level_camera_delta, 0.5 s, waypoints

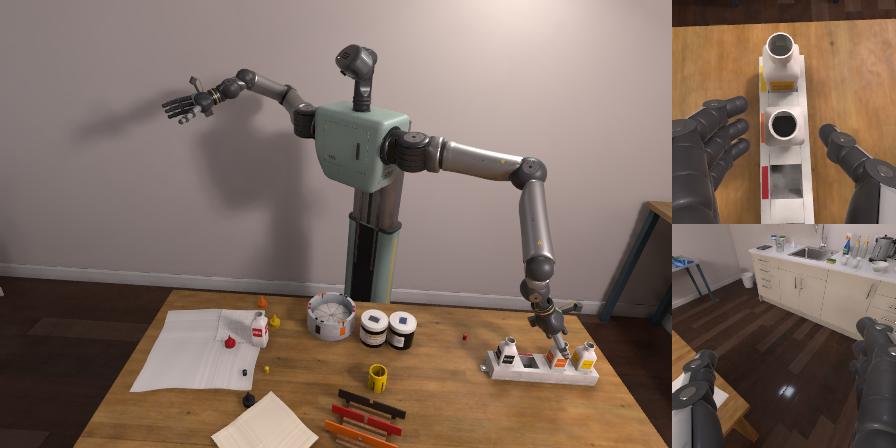R -571 398 1481, -75 34 -57, -61 -3 79, 126, tips 0 -75 145, 23 74 147, 0 74 147, -23 74 147. L 722 873 884, 56 83 -4, -14 5 -99, 66, tips 0 43 145, 23 -41 146, 0 -41 147, -23 -41 147. Base. Camera 1007, 2 49 87, 100 -5 0

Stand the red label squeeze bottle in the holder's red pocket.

R500500502500500500500 L403464511501552503501t500501500i500500500r500500500 B500500500
